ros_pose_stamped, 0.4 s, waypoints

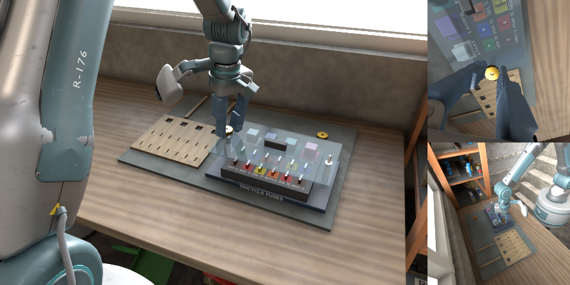R 558 32 101, -6 3 -100, -83 55 7, 24. Base. Camera -29 -254 559, 71 38 -60, 44 -89 -4
pose: {position: {x: 0.5578, y: 0.0324, z: 0.1008}, orientation: {x: 0.473, y: -0.881, z: -0.028, w: 0.017}}
gripper: {position: 0.0245}
base: {forward: 0.0000, left: 0.0000, turn_left: 0.000}

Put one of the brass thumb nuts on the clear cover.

pose: {position: {x: 0.5664, y: 0.0395, z: 0.1005}, orientation: {x: 0.040, y: -0.999, z: -0.033, w: 0.003}}
gripper: {position: 0.0000}
base: {forward: 0.0001, left: -0.0001, turn_left: 0.000}
